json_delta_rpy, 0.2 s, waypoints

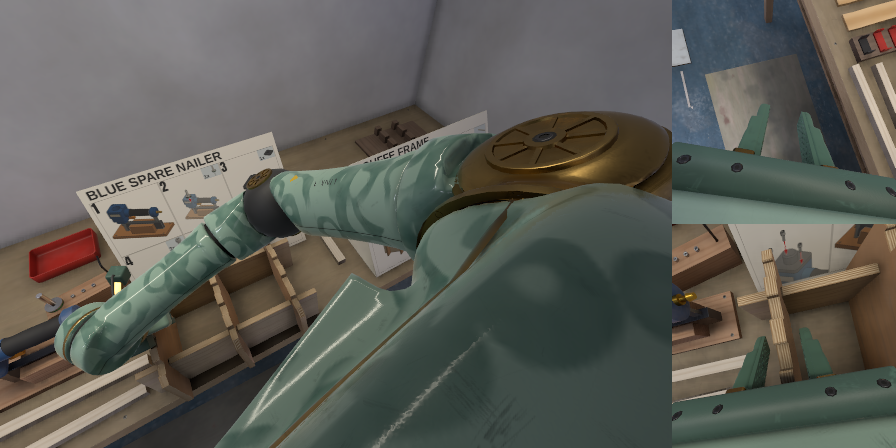R 493 -45 131, 46 -22 -86, -44 -90 0, 36. L 343 412 181, 47 33 -82, 58 -82 0, 33. Base. Head -54 52. Camera 67 -61 726, 36 -51 -78, -81 -58 0

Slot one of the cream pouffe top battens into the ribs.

{"right": {"position": {"x": -0.7, "y": 0.2, "z": 0.5}, "rotation": {"roll": 0.0, "pitch": -0.4, "yaw": 0.1}}, "left": {"position": {"x": 0.0, "y": -0.1, "z": 0.0}, "rotation": {"roll": -0.1, "pitch": 0.2, "yaw": 0.2}}, "base": {"forward": 0.1, "left": 0.5, "turn_left": 0.0}, "head": {"pan": 0.4, "tilt": 0.1}}
